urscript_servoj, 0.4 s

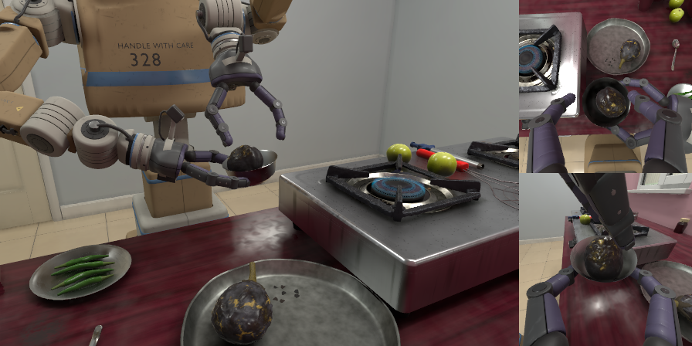R joints 57 28 -71 83 -21 10 144, 511 13 133, 33 91 -26, 94 -34 0, 70, tips 0 -46 146, 0 40 147. L joints 118 -6 -111 86 -69 -8 -88, 516 34 198, 57 -1 -82, 0 -100 1, 79, tips 0 42 146, 0 -54 146. Torso joints 441. Camera 1053 -197 344, -85 39 -34, 42 91 -1
servoj([0.9944, 0.4864, -1.2353, 1.4419, -0.3623, 0.1755, 2.5204]) # right
rq_move(113) # right
set_thumb([0.000, -0.046, 0.146]) # right
set_index([0.000, 0.040, 0.147]) # right
servoj([2.0559, -0.1051, -1.9419, 1.4926, -1.1971, -0.1402, -1.5363]) # left
rq_move(94) # left
set_thumb([0.000, 0.042, 0.146]) # left
set_index([0.000, -0.054, 0.146]) # left
set_torso([0.441])

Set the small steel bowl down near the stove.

servoj([0.9941, 0.4871, -1.2352, 1.4437, -0.3623, 0.1753, 2.5206]) # right
rq_move(143) # right
set_thumb([0.000, -0.027, 0.144]) # right
set_index([0.000, 0.014, 0.142]) # right
servoj([2.0801, 0.0269, -1.9618, 1.5094, -1.1608, -0.1187, -1.6543]) # left
rq_move(130) # left
set_thumb([0.000, 0.040, 0.146]) # left
set_index([0.000, -0.040, 0.146]) # left
